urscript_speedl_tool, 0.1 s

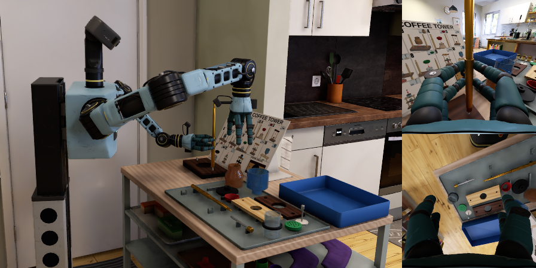R 135 368 1528, 0 100 0, -17 0 98, 112, tips 19 -66 131, 19 66 131, -19 66 131, -19 -66 131. L 62 532 2065, 98 0 -17, -17 1 -98, 10, tips 19 13 130, 19 -13 131, -19 -13 130, -19 13 130. Base. Camera 1509, 1 23 97, 100 -3 0

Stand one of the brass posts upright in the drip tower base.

speedl(in_tool([0.000, 0.000, 0.000, 0.00, 0.00, 0.00]), a=5) # right
rq_move(0) # right
set_thumb([0.000, 0.000, 0.000]) # right
set_index([0.000, 0.000, 0.000]) # right
set_middle([0.000, 0.000, 0.000]) # right
set_ring([0.000, 0.000, 0.000]) # right
speedl(in_tool([-0.042, -0.002, -0.002, 0.00, 0.00, 0.00]), a=5) # left
rq_move(255) # left
set_thumb([0.000, 0.000, 0.000]) # left
set_index([0.000, 0.000, 0.000]) # left
set_middle([0.000, 0.000, 0.000]) # left
set_ring([0.000, 0.000, 0.000]) # left
set_base([0.000, 0.000, 0.00])
